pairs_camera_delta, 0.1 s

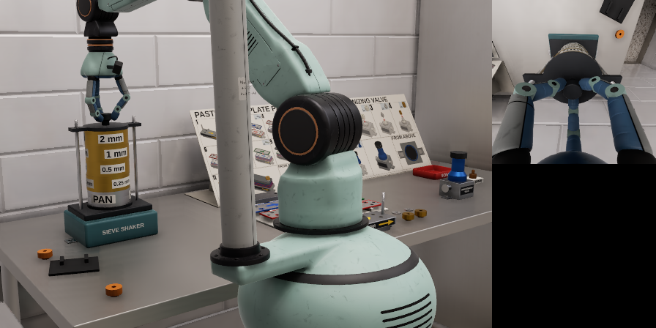R -336 -115 1426, 1 98 19, -99 3 -11, 22, tips 0 -22 144, 16 8 145, -16 8 145. Base. Camera 460, 0 -98 -20

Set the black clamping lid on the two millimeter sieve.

position x=+0 y=-1 z=+0 rotation rx=-0.1 ry=+0.0 rz=-0.2 grip=+1 thumb thumb_x=+0 thumb_y=-2 thumb_z=+0 index index_x=+2 index_y=+1 index_z=+0 middle middle_x=-2 middle_y=+1 middle_z=+0
